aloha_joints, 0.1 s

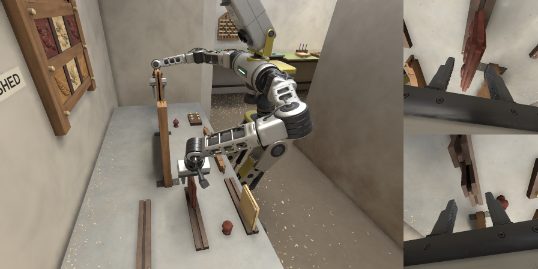R joints 84 58 -97 55 109 -80 -97, 501 -453 160, 0 25 -97, -100 -1 0, 50. L joints 97 71 -122 95 113 -58 -78, 408 344 123, 0 -35 -94, 100 0 0, 55. Torso joints 386. Base. Camera 508 930 695, -19 -83 -53, -98 21 3
[1.694, 1.247, -2.133, 1.656, 1.964, -1.016, -1.364, 0.50, 1.461, 1.020, -1.686, 0.956, 1.897, -1.393, -1.693, 0.45, 0.386, 0.000, 0.000, 0.000]

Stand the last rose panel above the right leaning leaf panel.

[1.619, 1.217, -2.134, 1.620, 1.971, -0.948, -1.395, 0.50, 1.461, 1.020, -1.686, 0.957, 1.897, -1.392, -1.693, 0.45, 0.386, 0.000, 0.000, 0.000]
